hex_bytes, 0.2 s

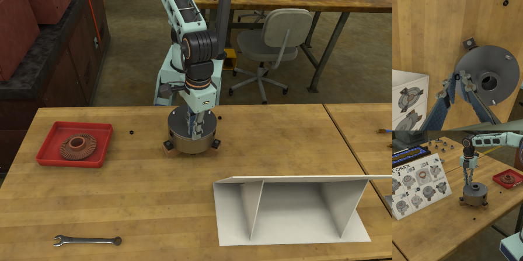R 28 582 545, 1 100 0, -46 0 89, 12. Base. Camera 1583, 4 73 69, 100 -6 0

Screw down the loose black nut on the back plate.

80080080080E80BD4CF21800800800
